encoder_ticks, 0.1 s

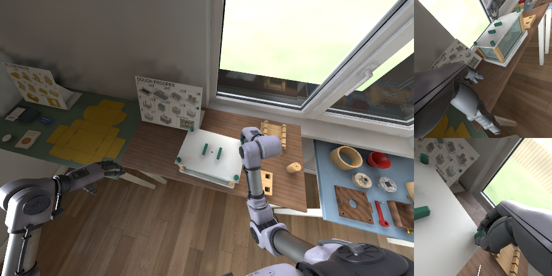R joints 2 -3 127 -9 -90 6, 449 -282 1075, 4 -1 -100, 98 -19 4, 11, tips 15 31 124, 21 57 126, 5 58 125, -12 43 55, -28 40 50. L joints 5 51 121 78 -82 -32, 435 339 1114, 0 0 -100, -50 87 0, 96, tips 15 12 123, 26 -105 124, 5 -106 125, -16 -106 122, -40 -102 103. Torso joints 610. Base. Head -17 63. Camera 220 -19 1703, 43 -13 -89, -30 -95 0
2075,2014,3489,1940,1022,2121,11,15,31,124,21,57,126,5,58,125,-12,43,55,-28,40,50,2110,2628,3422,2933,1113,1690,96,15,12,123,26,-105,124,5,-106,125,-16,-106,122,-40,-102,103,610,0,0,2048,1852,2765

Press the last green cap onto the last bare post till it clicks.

2077,2015,3487,1941,1022,2122,0,18,56,115,20,44,121,5,47,120,-12,43,55,-28,41,50,2110,2627,3421,2932,1112,1689,96,15,12,123,26,-105,124,5,-106,125,-16,-106,122,-40,-102,103,610,0,0,2048,1854,2765
